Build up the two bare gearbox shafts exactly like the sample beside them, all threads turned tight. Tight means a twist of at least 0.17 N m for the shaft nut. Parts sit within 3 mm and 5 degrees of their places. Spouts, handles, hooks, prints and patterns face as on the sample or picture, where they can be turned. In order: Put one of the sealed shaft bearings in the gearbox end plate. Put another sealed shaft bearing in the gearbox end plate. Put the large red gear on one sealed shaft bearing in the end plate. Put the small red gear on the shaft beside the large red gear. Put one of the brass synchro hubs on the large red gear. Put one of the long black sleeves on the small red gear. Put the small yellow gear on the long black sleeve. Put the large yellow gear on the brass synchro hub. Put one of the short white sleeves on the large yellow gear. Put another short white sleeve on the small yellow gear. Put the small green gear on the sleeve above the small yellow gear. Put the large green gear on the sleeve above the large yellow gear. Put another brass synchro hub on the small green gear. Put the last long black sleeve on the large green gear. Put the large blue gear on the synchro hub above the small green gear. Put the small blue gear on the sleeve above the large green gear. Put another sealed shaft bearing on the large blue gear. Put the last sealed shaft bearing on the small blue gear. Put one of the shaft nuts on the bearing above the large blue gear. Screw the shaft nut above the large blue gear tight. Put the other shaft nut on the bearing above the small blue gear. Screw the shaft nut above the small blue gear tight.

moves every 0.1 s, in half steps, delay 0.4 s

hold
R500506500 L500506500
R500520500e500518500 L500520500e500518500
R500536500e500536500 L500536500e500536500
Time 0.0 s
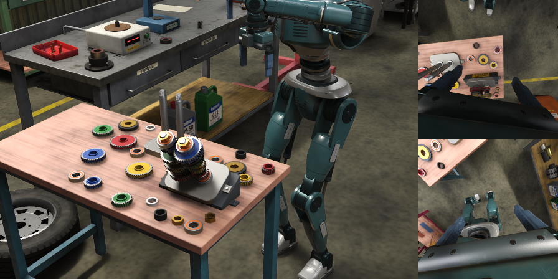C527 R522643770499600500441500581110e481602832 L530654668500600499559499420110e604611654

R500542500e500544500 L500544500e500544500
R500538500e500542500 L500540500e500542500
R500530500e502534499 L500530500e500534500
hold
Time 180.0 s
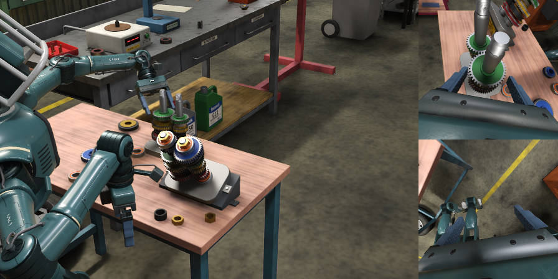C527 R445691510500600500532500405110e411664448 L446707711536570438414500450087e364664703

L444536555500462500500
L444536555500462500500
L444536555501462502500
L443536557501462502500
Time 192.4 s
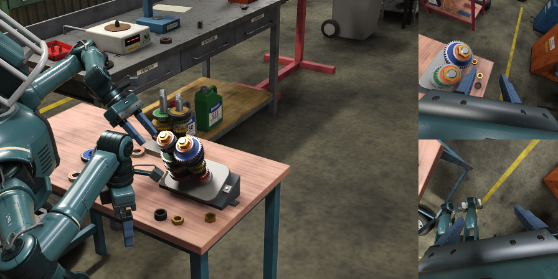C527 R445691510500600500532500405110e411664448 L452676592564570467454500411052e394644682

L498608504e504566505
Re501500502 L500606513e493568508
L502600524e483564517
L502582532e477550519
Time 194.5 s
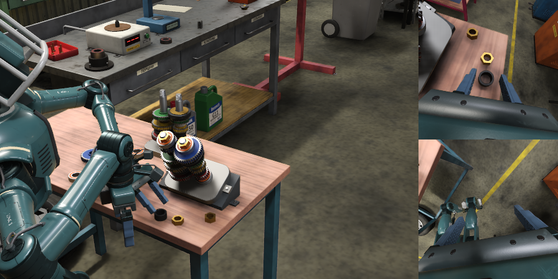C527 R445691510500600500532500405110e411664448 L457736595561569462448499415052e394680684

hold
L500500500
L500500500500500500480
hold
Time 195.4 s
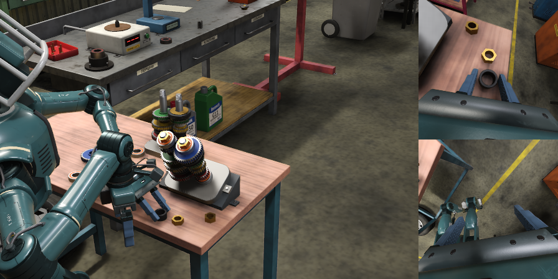C527 R445691510500600500532500405110e411663448 L458742595561569462448499415041e395684683

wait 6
L501502502
hold
hold
L500488500500500500504
L499468498
L491440492
L482418487
L475404479e511440501
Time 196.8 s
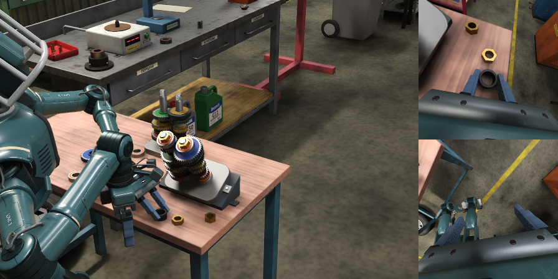C527 R445691510500600500532500405110e411663448 L458741595561569462448499415037e395684683

L474400477
L481398482
L490396490
L497394497e497428497
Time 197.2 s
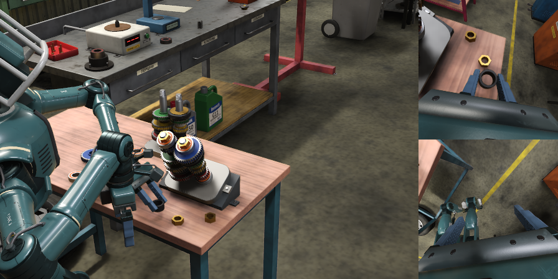C527 R445691510500600500532500405110e411663448 L455727593561569462448499415037e396674684

L500392500e492426499
L501392502502500499500e489430496
L504394505e486438499
L502400519e477450506
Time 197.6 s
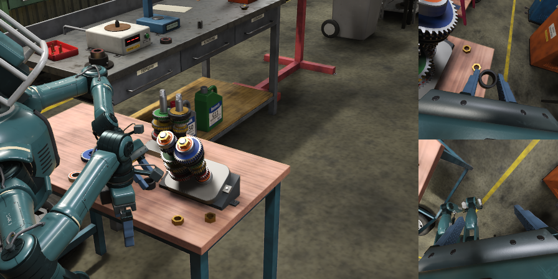C527 R445691510500600500532500405110e411663448 L452705590561569462448499415037e397660683

L501410540e462464520
L503442570
L501474594
L501496607
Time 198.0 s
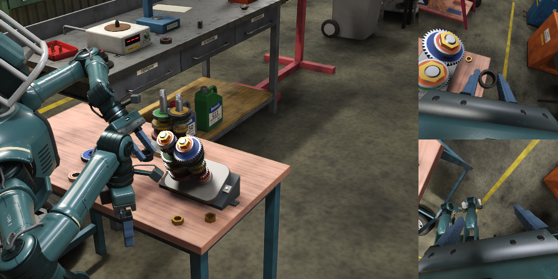C527 R445691510500600500532500405110e411664448 L452684590561569462448500415037e395649683

L500502608500498500500
L501504607
L501502607
L501504607e427522528
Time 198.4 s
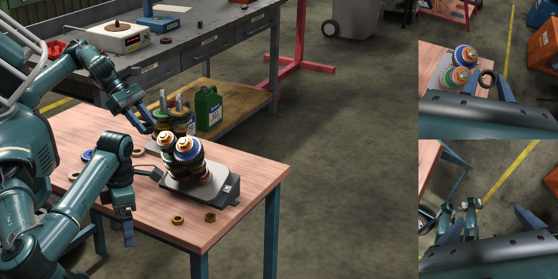C527 R445691510500600500532500405110e411664448 L451671607561569462448500415037e380649694

L500504608
L501502610502500499500
L503502608
L501502607
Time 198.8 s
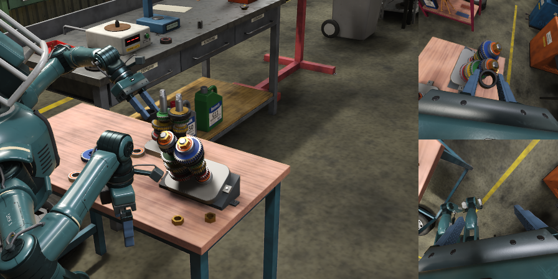C527 R445691510500600500532500405110e411663448 L452671630561570462448499414037e363655702

L501504607
L500504608
L500502608502498499500
L500502608
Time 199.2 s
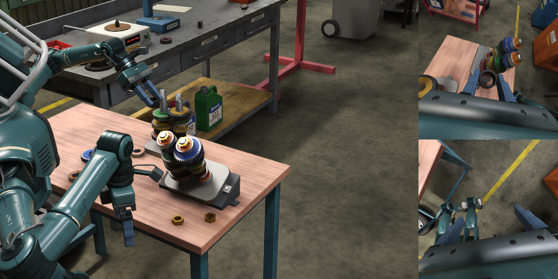C527 R445691510500600500532500405110e411663448 L452672654561569462448499415037e352660705

L501502607
L501504607e504494499
L501506602
L500514580
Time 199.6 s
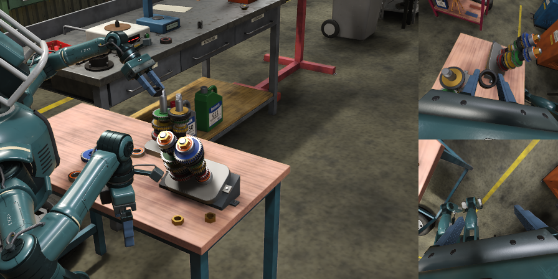C527 R445691510500600500532500405110e411663448 L451673677562569462448500415037e347662705

L500526551
L500528526
L500522510
L500516503
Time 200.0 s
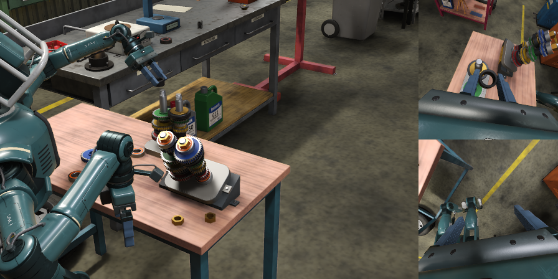C527 R445691510500600500532500405110e411664448 L451674700562569462448499415037e348662705

L500508500
hold
hold
L505506493
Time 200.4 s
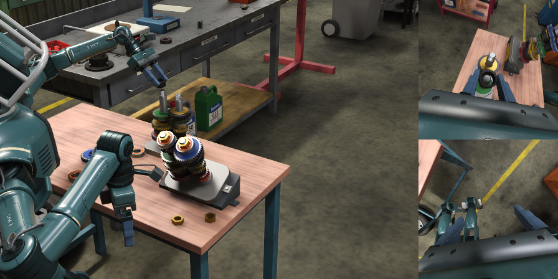C527 R445691510500600500532500405110e411664448 L452679705562569462448500415037e348663705

L508512491501500502500
L508522494
L503528497
L500532500
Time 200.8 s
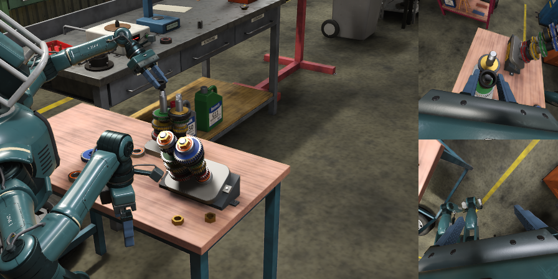C527 R445691510500600500532500405110e412664448 L452680705562569462448500414037e348663705

L500532500
L499544498
L497556500
L497558500
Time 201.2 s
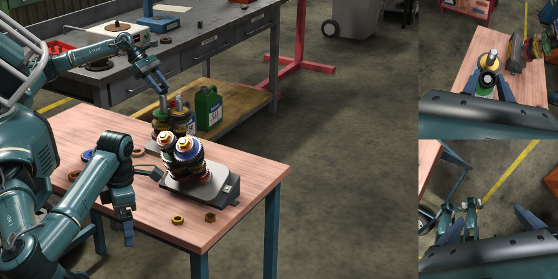C527 R445691510500600500532500405110e412664448 L453686704561570463448500414037e348665705

L496552501
L497538500
L497524500
L497510500
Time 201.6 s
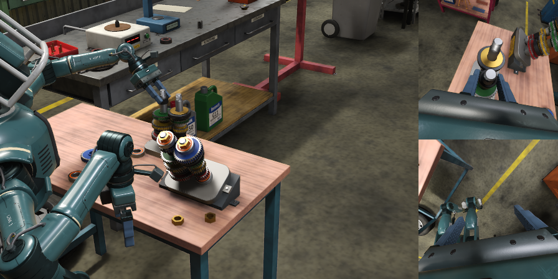C527 R445691510500600500532500405110e412664448 L453697703562569463448500414037e347668705

hold
hold
L496504501500500500510
L497504500501500502509
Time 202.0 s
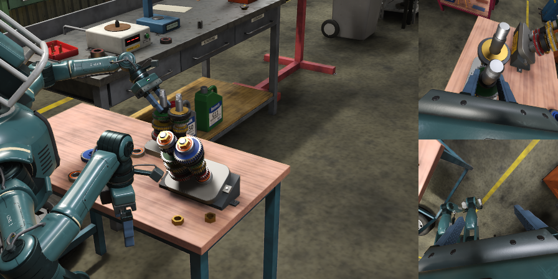C527 R445691510500600500532500405110e412664448 L453702703562569463448500414037e346669705

hold
L498496501
L488494507
L473488514
L448480519499496498500
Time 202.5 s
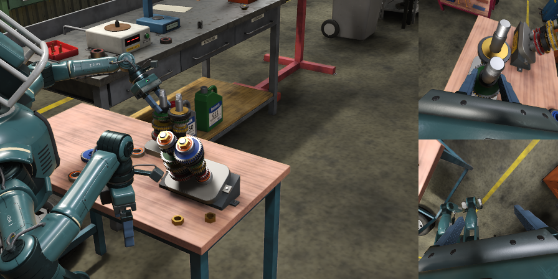C527 R445691510500600500532500405110e412664448 L453703704562570463448500414046e346669705

L424470518500490500500
L412464502498482501500
L411462485498474501500
L411466472500470500500
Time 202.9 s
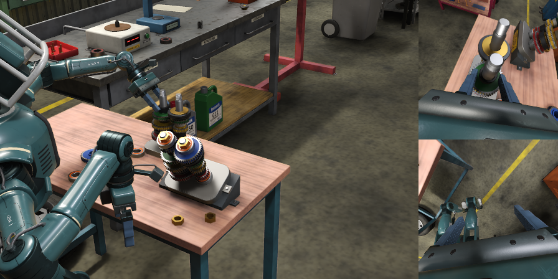C527 R445691510500600500532500405110e411664448 L450702705561570463448500414046e343669705

L410476465500470500540
L413502462500470500540
L417528464498470501540e398490444
L422552468498472501538e414492441
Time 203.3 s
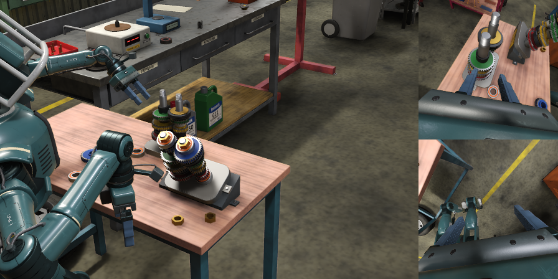C527 R445691510500600500532500405110e412664448 L432695706566570471460500408046e324666703

L431568471500476500500e427490441
L437580473500478500500
L444582476500480500500
L446582477498480501500
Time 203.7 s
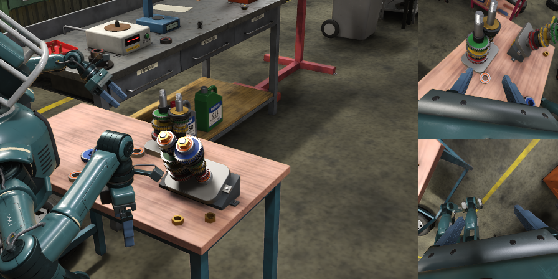C527 R445691510500600500532500405110e412664448 L413695699571570488483500401070e300663692

L447580479498482501500e472488466
L456566481500486500500e477504472
L467550485500488500500
L478534492500492500500
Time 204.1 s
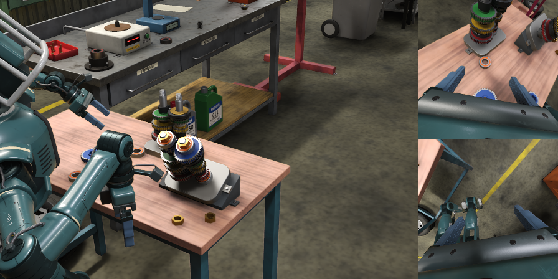C527 R445691510500600500532500405110e411664448 L399711693572570501501501400099e286660680

L488520494500496500500
L493512498
L496506498
hold
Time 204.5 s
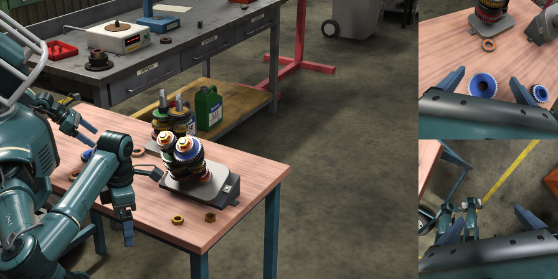C527 R445691510500600500532500405110e411664448 L390726689571570509513500401099e281660674

hold
hold
L501514504
L501530507
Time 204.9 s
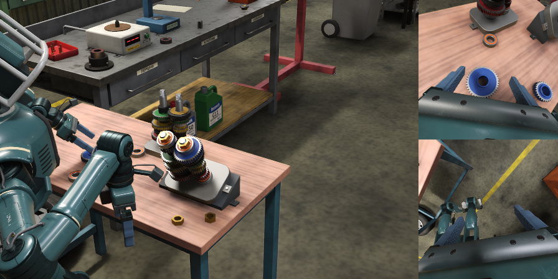C527 R445691510500600500532500405110e411664448 L388729688571569511515500401099e280661672

L501544507
L502548506
L503540503
L500530500
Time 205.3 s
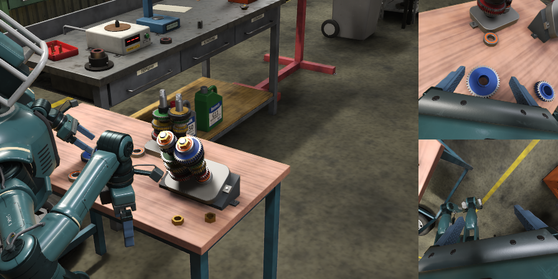C527 R445691510500600500532500405110e411664448 L388732689571570511515500401099e280663673

L500516500
hold
L500500500
L499500498498500501460
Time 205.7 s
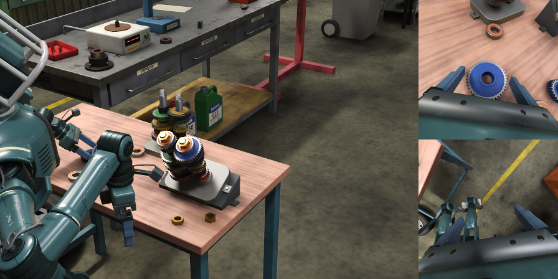C527 R445691510500600500532500405110e411664448 L388741690571570511515500401099e282669675

L499500498498498501460
L500500500500500500460
L500498500500500500460
L500498500500500500490
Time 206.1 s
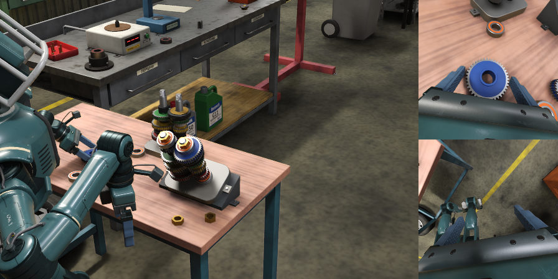C527 R445691510500600500532500405110e411664448 L388742690571570511515500401097e282669675

L500498500502500499490
L500498500502500499490
L500500500500500500500
hold
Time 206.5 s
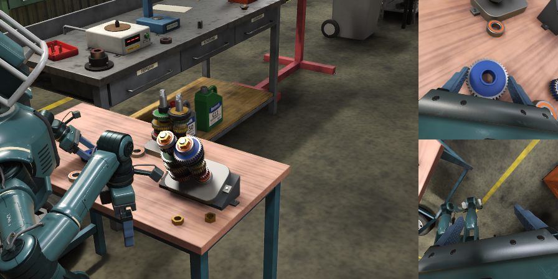C527 R445691510500600500532500405110e411664448 L388742690570570511515500401085e282669675

hold
hold
L501486502
L503468503
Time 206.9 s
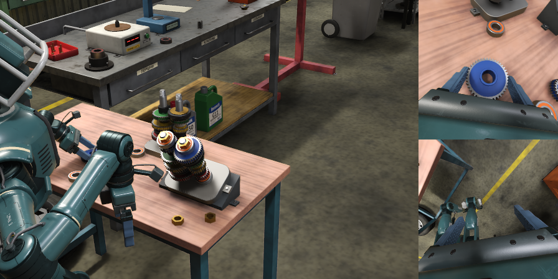C527 R445691510500600500532500405110e411664448 L388742690571570511515500401085e282669675

L515442509502496499500
L526422520502492499500
L545422533500488497500
L558436543499484498500
L567440548502482499500
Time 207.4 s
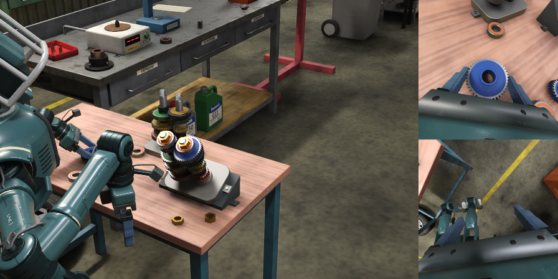C527 R445691510500600500532500405110e411664448 L388738690570571511516500401085e282666675

L568438546502480499500
L566434537502478499500
L565430527502476499500
L563424514502474499500
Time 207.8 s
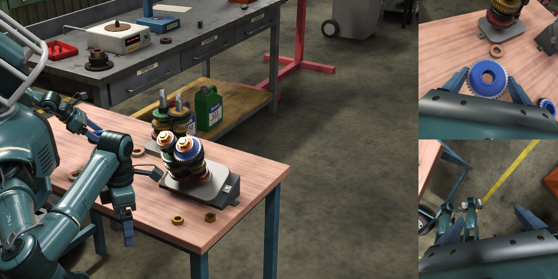C527 R445691510500600500532500405110e411664448 L399723698569570518526499403085e289668683

L558420499502474499500
L554418487500472500500
L550418480500472500500
L547418472502472499500
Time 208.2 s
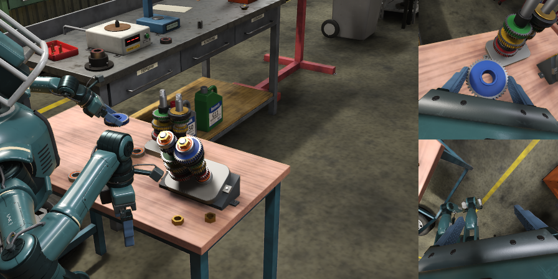C527 R445691510500600500532500405110e411664448 L413708705564570530542500409085e305669695

L546418468502472499500
L550420470502470499500e614454513
L555428473502468499500
L560446479502466499500
